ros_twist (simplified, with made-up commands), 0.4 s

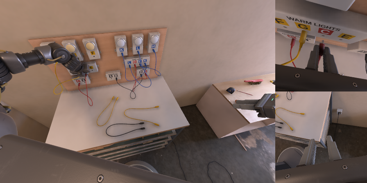R 487 -388 333, 44 48 -76, 74 -67 1, 25. L 633 527 237, 52 24 -82, 42 -91 0, 11. Base. Head 12 50. Camera 125 17 745, 63 14 -77, 21 -98 0

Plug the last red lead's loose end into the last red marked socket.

right_twist: {linear: {x: 0.000, y: 0.000, z: 0.000}, angular: {x: 0.00, y: 0.00, z: 0.00}}
right_gripper: {position: 0.025}
left_twist: {linear: {x: 0.022, y: 0.011, z: 0.000}, angular: {x: 0.00, y: -0.02, z: 0.00}}
left_gripper: {position: 0.000}
cmd_vel: {linear: {x: 0.000, y: 0.000}, angular: {z: 0.000}}
head: {pan: 0.00, tilt: 0.00}
